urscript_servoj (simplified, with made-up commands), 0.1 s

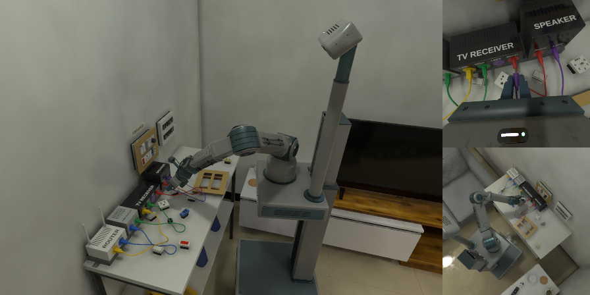R joints -62 59 -57 120 -58 -19 115, 603 81 106, 58 -20 -79, -33 -94 -1, 11. Torso joints 578. Camera 262 1116 961, 7 -86 -51, -100 -9 1
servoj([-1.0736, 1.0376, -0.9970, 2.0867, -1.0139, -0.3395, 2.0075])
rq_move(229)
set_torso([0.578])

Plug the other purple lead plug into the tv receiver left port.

servoj([-1.1208, 1.1810, -1.0208, 2.0427, -0.8824, -0.4625, 1.9242])
rq_move(254)
